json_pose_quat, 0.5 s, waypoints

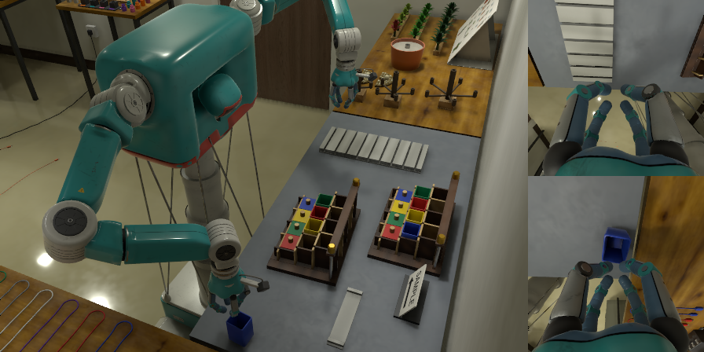R 348 -397 114, -1 -2 -100, -63 -78 2, 17, tips 0 -15 123, 15 0 123, 0 15 123, -15 0 123. L 326 379 229, -1 0 -100, 78 -63 -1, 23, tips 0 18 123, 18 0 123, 0 -18 123, -18 0 123. Base. Camera 784 -948 1045, -39 67 -62, 88 47 -5
{"right": {"position": [0.348, -0.397, 0.114], "rotation": [0.010, 0.943, -0.332, -0.002], "gripper": 0.017, "thumb": [0.000, -0.015, 0.123], "index": [0.015, 0.000, 0.123], "middle": [0.000, 0.015, 0.123], "ring": [-0.015, 0.000, 0.123]}, "left": {"position": [0.326, 0.379, 0.229], "rotation": [0.003, -0.903, -0.429, 0.003], "gripper": 0.023, "thumb": [0.000, 0.018, 0.123], "index": [0.018, 0.000, 0.123], "middle": [0.000, -0.018, 0.123], "ring": [-0.018, 0.000, 0.123]}, "base": [0.000, 0.000, 0.000]}

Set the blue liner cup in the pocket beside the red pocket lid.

{"right": {"position": [0.355, -0.404, 0.114], "rotation": [0.011, 0.998, -0.061, -0.004]}}
